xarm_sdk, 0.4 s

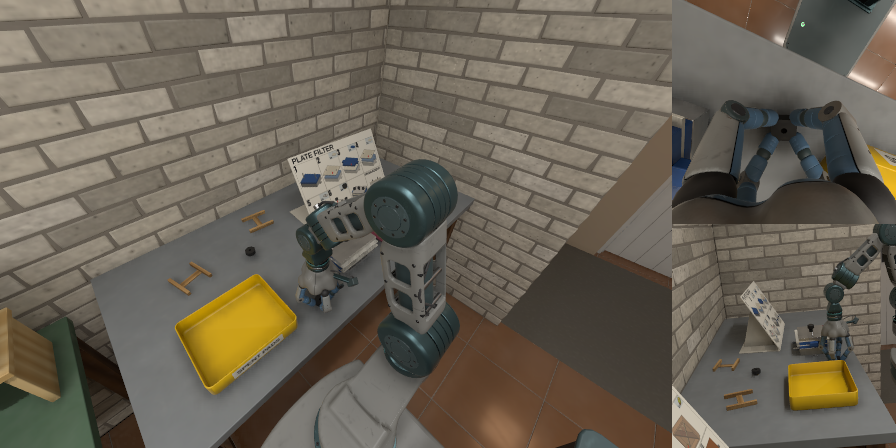R 348 -158 24, 0 0 -100, 37 93 0, 28, tips 0 -24 155, 24 0 156, 0 24 156, -24 0 156. Base. Camera 1 105 701, 55 -51 -66, -69 -73 0
arm.set_servo_cartesian([348.1, -158.1, 23.7, 179.9, 0.0, 158.4])
arm.set_gripper_position(149)
arm.move_thumb(0.0, -23.6, 155.2)
arm.move_index(23.6, 0.0, 155.9)
arm.move_middle(0.0, 23.6, 156.0)
arm.move_ring(-23.7, 0.0, 156.0)
base.move(0.0, 0.0, 0.0)

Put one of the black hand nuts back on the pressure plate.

arm.set_servo_cartesian([348.4, -158.9, 49.0, 179.9, 0.1, 160.1])
arm.set_gripper_position(70)
arm.move_thumb(0.0, -0.5, 142.2)
arm.move_index(-13.0, 0.0, 131.7)
arm.move_middle(0.0, -13.0, 131.7)
arm.move_ring(12.9, 0.0, 131.8)
base.move(-0.1, 0.0, 0.0)
